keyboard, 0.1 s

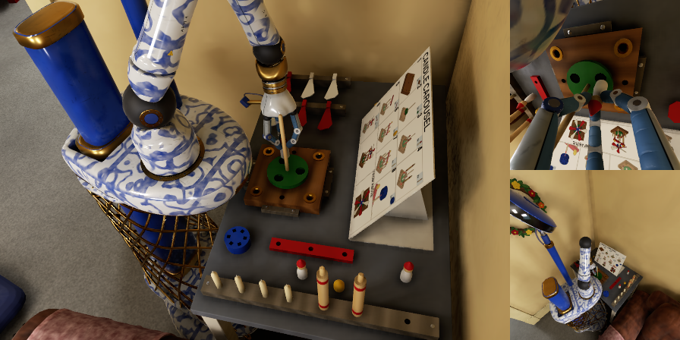R -39 800 773, 4 96 -29, 78 16 61, 14, tips 0 -14 146, 16 9 146, -12 7 146. Base. Camera 1694, -11 75 65, 99 14 0

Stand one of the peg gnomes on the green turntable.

> f1 x14
